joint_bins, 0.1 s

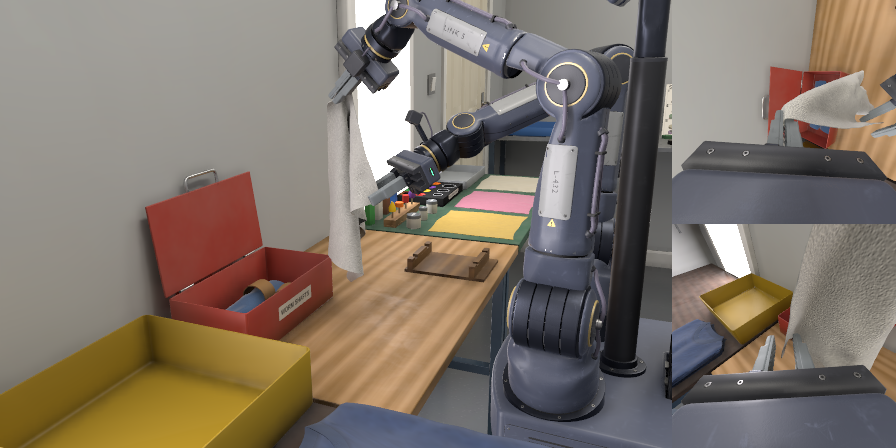R joints 79 -11 114 118 54 11 -65, 415 72 278, 60 67 -44, 75 -66 1, 25. L joints 86 -26 100 67 4 64 -78, 490 52 463, 73 -17 -66, -67 0 -74, 2. Torso joints 422. Camera -61 1112 560, 45 -85 -28, -89 -46 -4

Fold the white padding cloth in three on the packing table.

128 128 128 128 128 128 128 57 128 128 128 128 128 128 128 1 128
